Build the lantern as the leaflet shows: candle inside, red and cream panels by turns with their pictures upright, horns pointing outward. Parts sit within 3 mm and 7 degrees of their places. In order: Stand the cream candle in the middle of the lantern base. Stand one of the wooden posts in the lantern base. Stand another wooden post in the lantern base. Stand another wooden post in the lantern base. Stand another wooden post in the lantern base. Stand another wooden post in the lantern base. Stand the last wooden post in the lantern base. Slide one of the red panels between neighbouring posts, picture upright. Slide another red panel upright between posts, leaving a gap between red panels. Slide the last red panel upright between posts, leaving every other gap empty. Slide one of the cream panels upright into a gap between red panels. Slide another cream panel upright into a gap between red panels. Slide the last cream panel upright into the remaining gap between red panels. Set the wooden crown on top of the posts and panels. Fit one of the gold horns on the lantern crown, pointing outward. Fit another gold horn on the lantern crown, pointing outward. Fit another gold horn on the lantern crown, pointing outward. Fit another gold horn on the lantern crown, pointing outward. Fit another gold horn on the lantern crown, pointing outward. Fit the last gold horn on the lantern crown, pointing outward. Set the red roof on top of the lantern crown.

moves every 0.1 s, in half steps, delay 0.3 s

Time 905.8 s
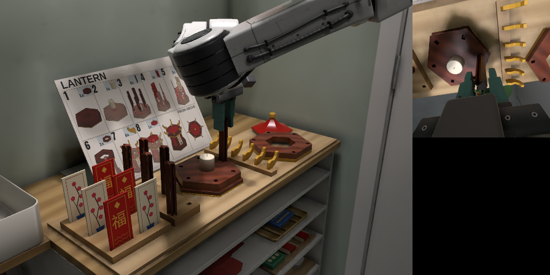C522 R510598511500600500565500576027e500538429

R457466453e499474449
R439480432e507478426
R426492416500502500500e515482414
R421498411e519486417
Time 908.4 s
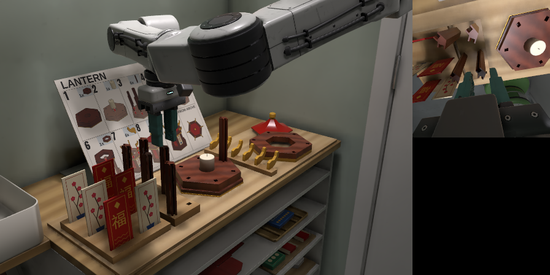C522 R476593472500600500566500575030e508529396

R502528500500500500470
R500514500
R500506500
hold
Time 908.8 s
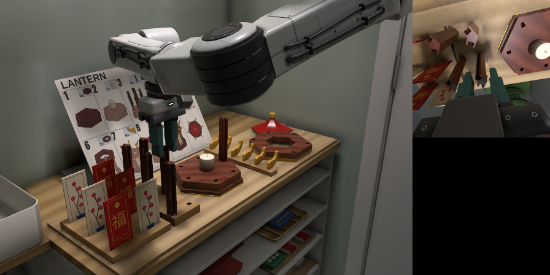C522 R476600472500600500566500575030e509533397

hold
hold
hold
hold
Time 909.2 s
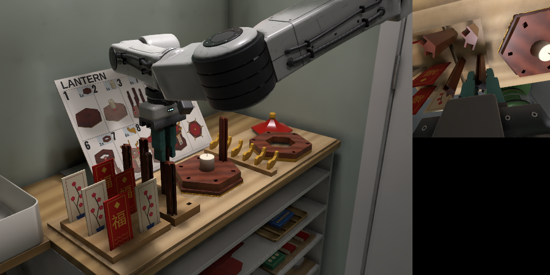C522 R476602472500600500566500575018e509534397

R500490500
R500474500
R503460504500496500500
R506454511500492500500e488474502
R514456532500480500500
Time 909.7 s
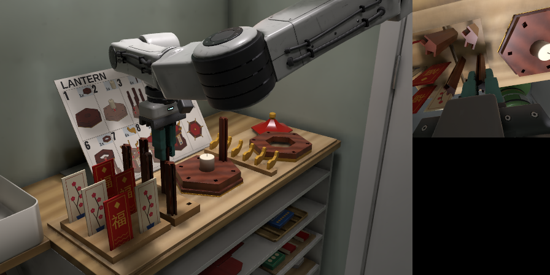C522 R476599472500600500566500575017e509533397

R525462556500460500500
R537468581500444500500
R544474594500434500500
R545480602500428500500e475512586
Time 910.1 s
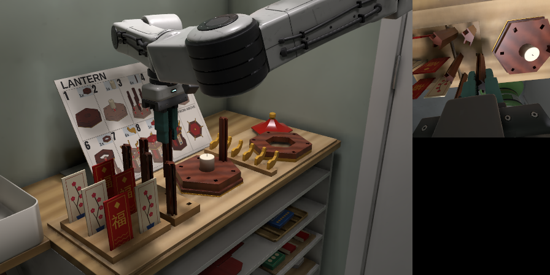C522 R478590479500600500552500585017e506530401

R545488604500424500500e478514593
R544500596500430500500e486520590
R540514584500440500500e496526578
R528520562502454502500e502524557
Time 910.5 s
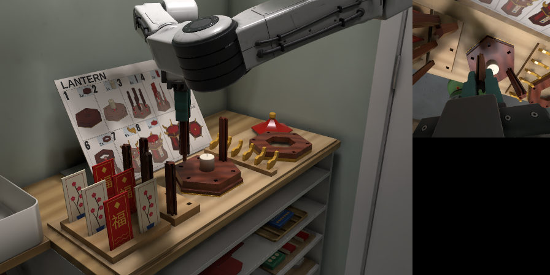C522 R487586500500600499503501600017e500532419

R517528536502472500500e506522531
R507524515500488500500
R503512506
hold
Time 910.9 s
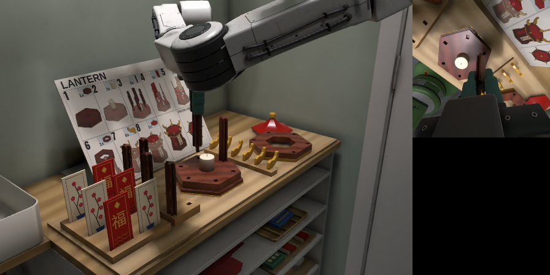C522 R493590514500600500469500595017e500537432

hold
hold
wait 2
R500498498
hold
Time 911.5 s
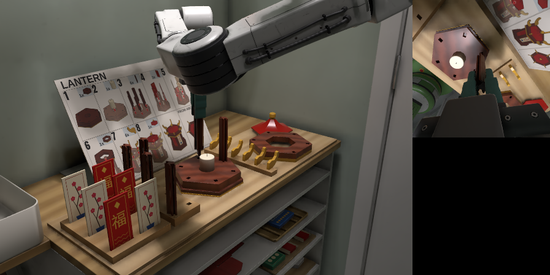C522 R494592515500600500468500595017e500538433

R500500498
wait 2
R500504500
R500508500
R500510500
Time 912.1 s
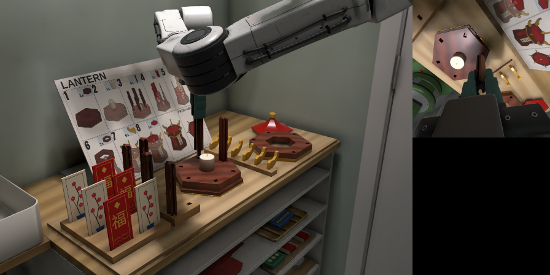C522 R493592514500600500468500595017e500538432

R500512500
R500518500
R500520500
R500520500
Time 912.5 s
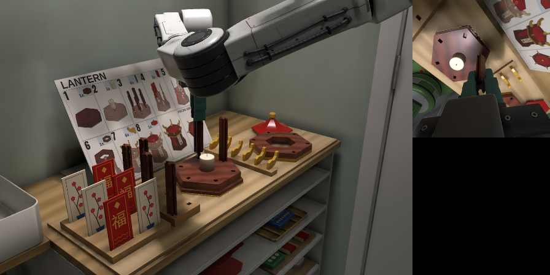C522 R493594514500600499468501595017e500539432

R500516500
hold
R500502500
hold
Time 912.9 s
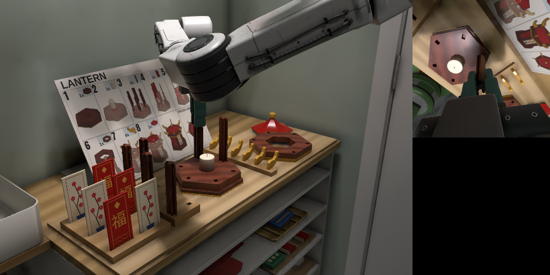C522 R493599514500600500468500595017e502542432

hold
R500500500500500500510
hold
hold
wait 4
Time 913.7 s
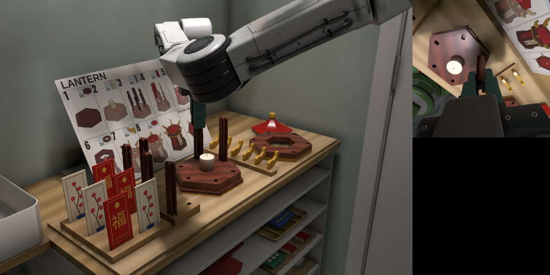C522 R493599514500600500468501595022e502542432

hold
R500482500
R500466498
R492454491500508500500e488472492
R483452483500518500503e487466482
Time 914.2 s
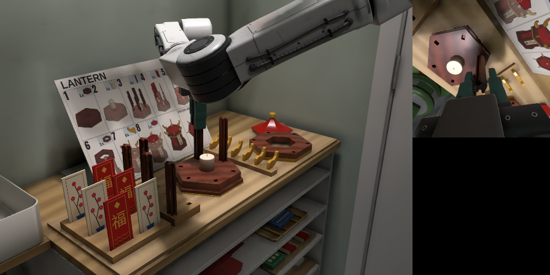C522 R493598514500600500468501595027e501541432

R463464464500536500500e490466465
R443482445500554500500e495470450
R431492433500564500500e500472443
R428498430500568500500e502474443
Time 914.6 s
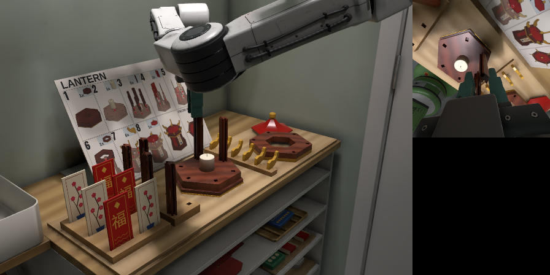C522 R489589510500600500482500598027e499535428

R428504430500570500500e503476449
R431506433500568500500e504480457
R439510442500560500500e506486466
R451514452500548500500e506492475
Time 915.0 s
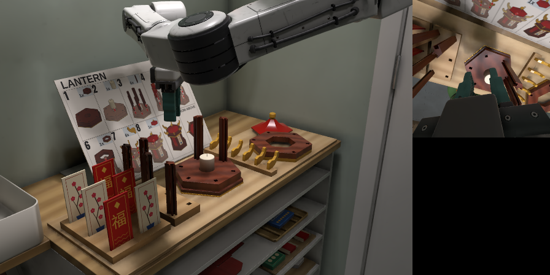C522 R474588495500600500531500595030e500529417

R466516468500534500500
R480516479500522502500
R490510490500510502500
hold
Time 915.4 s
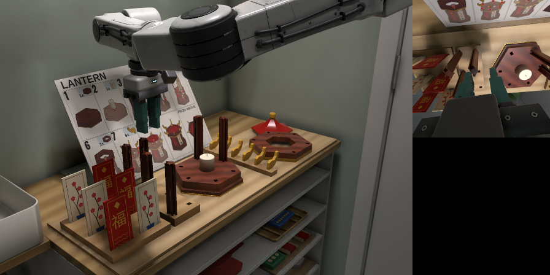C522 R464591485501600500563500578030e501528411

hold
hold
hold
hold
R500500502
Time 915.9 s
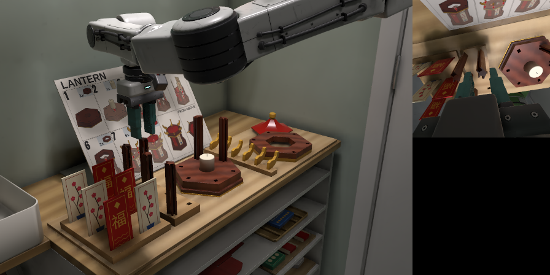C522 R462592483500600500566500575030e501528410

hold
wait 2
R502518500
R502536500
R500542500
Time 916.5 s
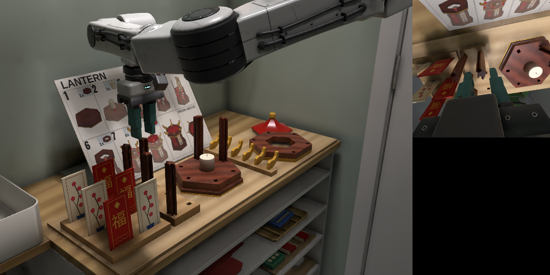C522 R462593483500600500566500575030e501528411

R500536500500500500470
R500522500
R500508500
hold
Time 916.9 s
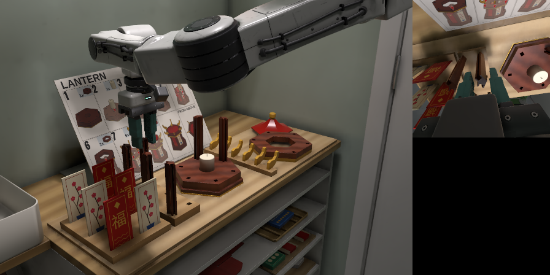C522 R462601483500600500566500575030e502532412

hold
hold
hold
hold
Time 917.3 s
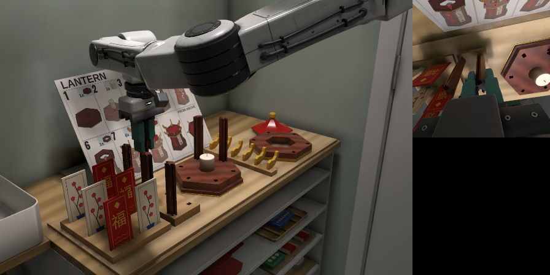C522 R462602484500600500566500575018e502533412

R500496500
R500484500
R502470500
R506462497500504500500e494476491
R515460495500508500500e496474487
R541466488500520500500e504482475
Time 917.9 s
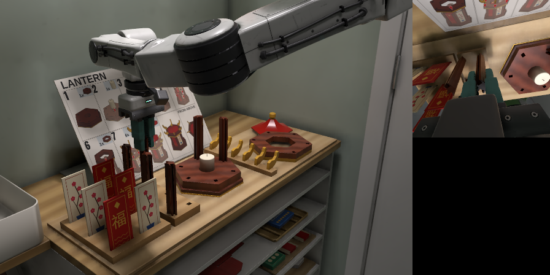C522 R462599483500600500566500575017e502532411

R567474486500534500500e512490463
R589482488500546498500e513492461
R603486495500556498500
R611490508500560498500
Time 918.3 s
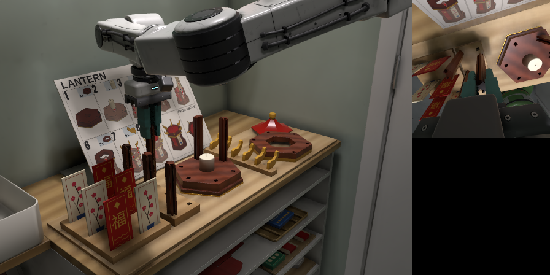C522 R471591482499600500576501565017e503528405

R611492518500562500500
R607498531500562500500
R601502540500558498500e483498540
R585504543498550498500
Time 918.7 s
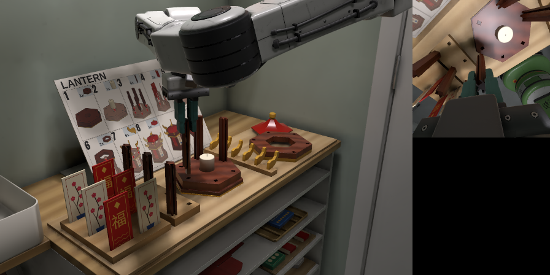C522 R493589483499600500596501527017e505527401

R566506541500540500500
R545510532500528500500
R527512524500518500500
R512508512
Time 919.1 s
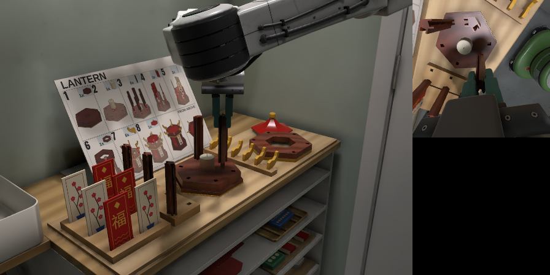C522 R511590492500600500599500489017e501527411

hold
hold
R502504502
R505510503
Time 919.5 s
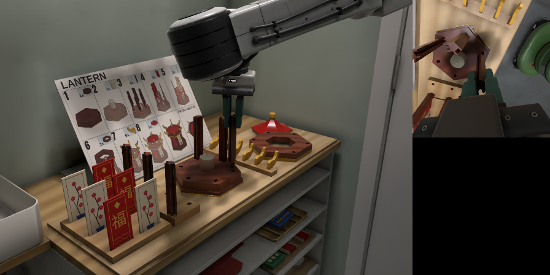C522 R515592496500600500598500481017e500528415

R502512502
R500514500
R500516500
R500520500
R500520500
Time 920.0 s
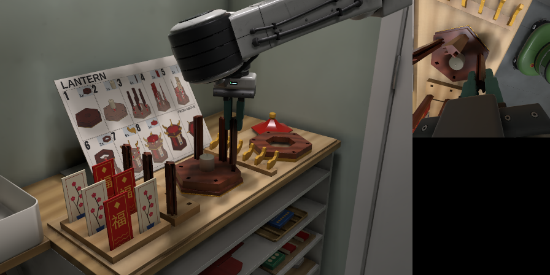C522 R515594496500600500598500481017e500530415

R500516500
R500508500
hold
hold
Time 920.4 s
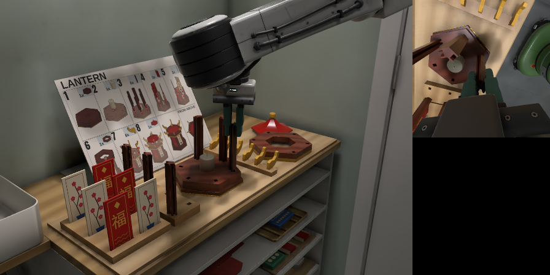C522 R515598496500600500598500481017e501532415

R502502502500500500510
hold
hold
hold
R500500500
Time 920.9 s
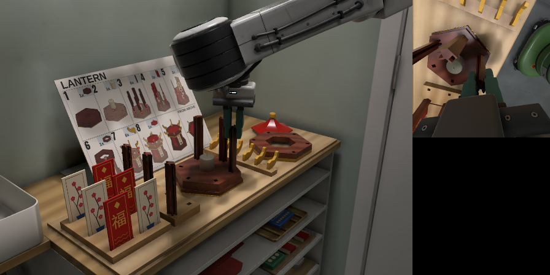C522 R515599496499600500598500481017e501532415

hold
hold
hold
R500484500
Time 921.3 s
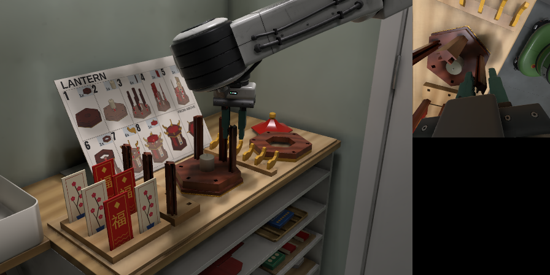C522 R515599496500600500598500481027e501532415

R500468498
R495456493500496500500
R487454482500488500503e496470478
R466464459500472500500
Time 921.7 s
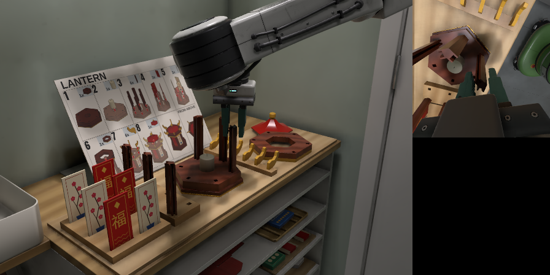C522 R515596496500600500598500481027e501531415

R450480438500458500500
R437490424500448500500
R434496419500444500500
R434500415500442500500e542496421
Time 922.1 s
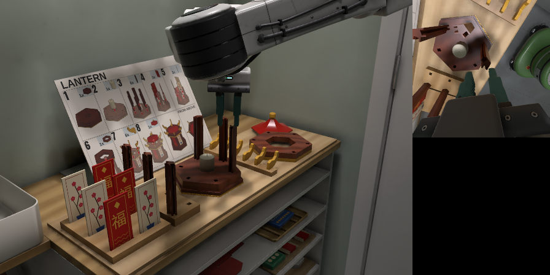C522 R509588488499600500600501501030e503527405

R432502415500442500500e542494429
R434504417500444500500e542500439
R437508422500448500500e538504450
R445510433500454500500
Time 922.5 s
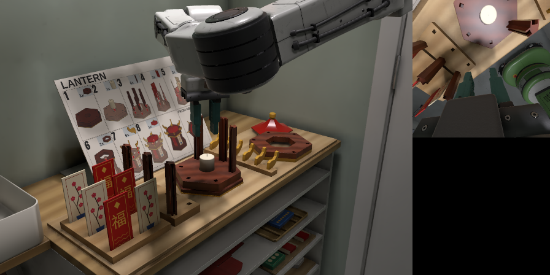C522 R495588469500600500591500542030e512526388

R455512445498462500500
R470516461498474500500
R482516477500484500500
R492510489
